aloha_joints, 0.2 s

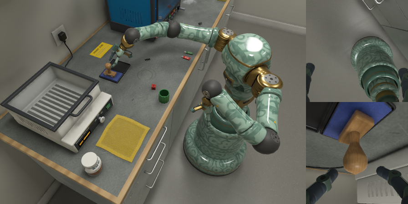R joints 108 35 -79 60 67 -69 -59, 648 -229 943, 67 -4 -74, 7 100 0, 40, tips 0 -25 96, 0 25 97. L joints 101 56 -63 118 103 -113 154, 363 187 917, 0 0 -100, 0 -100 0, 83, tips 0 50 96, 0 -49 97. Torso joints 210. Camera 699 570 1629, -19 -58 -79, -95 32 -1
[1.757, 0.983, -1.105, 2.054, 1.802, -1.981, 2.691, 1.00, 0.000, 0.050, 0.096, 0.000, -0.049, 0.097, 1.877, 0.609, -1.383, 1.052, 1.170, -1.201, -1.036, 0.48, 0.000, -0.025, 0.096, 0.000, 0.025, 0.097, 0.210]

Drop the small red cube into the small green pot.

[1.757, 0.983, -1.105, 2.054, 1.802, -1.981, 2.690, 1.00, 0.000, 0.050, 0.096, 0.000, -0.049, 0.097, 1.943, 0.606, -1.368, 1.101, 1.196, -1.341, -0.985, 0.38, 0.000, -0.020, 0.096, 0.000, 0.019, 0.096, 0.210]
